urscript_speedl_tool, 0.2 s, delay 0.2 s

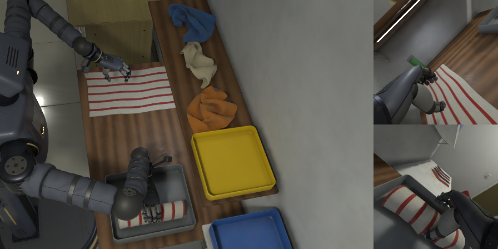R 53 1490 559, 7 97 -22, 32 -23 -92, 84, tips 14 -3 125, 21 96 126, 4 96 125, -13 96 122, -28 96 107. L -132 1412 1116, 17 98 0, -98 17 2, 59, tips 15 -10 124, 21 -84 125, 4 -84 125, -13 -85 121, -27 -87 110. Base. Camera 2424, 10 84 54, 99 -12 0

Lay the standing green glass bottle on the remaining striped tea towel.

speedl(in_tool([-0.012, -0.008, -0.152, 0.16, 0.07, -0.30]), a=5) # right
rq_move(32) # right
set_thumb([0.000, 0.000, 0.000]) # right
set_index([0.000, 0.000, 0.000]) # right
set_middle([0.000, 0.000, 0.000]) # right
set_ring([0.000, 0.000, 0.000]) # right
set_little([0.000, 0.000, 0.000]) # right
speedl(in_tool([0.000, 0.000, 0.000, 0.00, 0.00, 0.00]), a=5) # left
rq_move(98) # left
set_thumb([0.000, 0.000, 0.000]) # left
set_index([0.000, 0.000, 0.000]) # left
set_middle([0.000, 0.000, 0.000]) # left
set_ring([0.000, 0.000, 0.000]) # left
set_little([0.000, 0.000, 0.000]) # left
set_base([0.000, 0.000, 0.00])
